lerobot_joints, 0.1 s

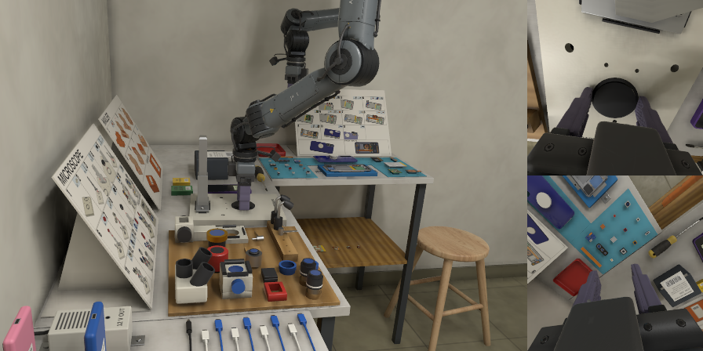R joints 10 53 -38 113 -84 -42 -54, 300 -300 262, 0 0 -100, 0 100 0, 46. L joints -7 9 -21 72 -12 -61 58, 306 182 35, 0 0 -100, 42 -91 0, 65. Torso joints 699. Base. Camera -113 1353 515, 28 -91 -31, -95 -31 5
{"right_j1.pos": 10.3, "right_j2.pos": 53.5, "right_j3.pos": -37.5, "right_j4.pos": 113.1, "right_j5.pos": -83.6, "right_j6.pos": -42.2, "right_j7.pos": -53.7, "right_grip.pos": 49, "left_j1.pos": -7.3, "left_j2.pos": 9.5, "left_j3.pos": -21.2, "left_j4.pos": 71.6, "left_j5.pos": -12.0, "left_j6.pos": -60.7, "left_j7.pos": 58.0, "left_grip.pos": 69, "t1.pos": 699.2, "forward.pos": 0.0, "left.pos": 0.0, "turn_left.pos": 0.0}

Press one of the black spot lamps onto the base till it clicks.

{"right_j1.pos": 10.3, "right_j2.pos": 53.4, "right_j3.pos": -37.5, "right_j4.pos": 113.1, "right_j5.pos": -83.6, "right_j6.pos": -42.2, "right_j7.pos": -53.6, "right_grip.pos": 49, "left_j1.pos": -10.0, "left_j2.pos": 10.2, "left_j3.pos": -19.6, "left_j4.pos": 77.3, "left_j5.pos": -13.3, "left_j6.pos": -63.7, "left_j7.pos": 58.3, "left_grip.pos": 69, "t1.pos": 699.2, "forward.pos": 0.0, "left.pos": 0.2, "turn_left.pos": 0.0}
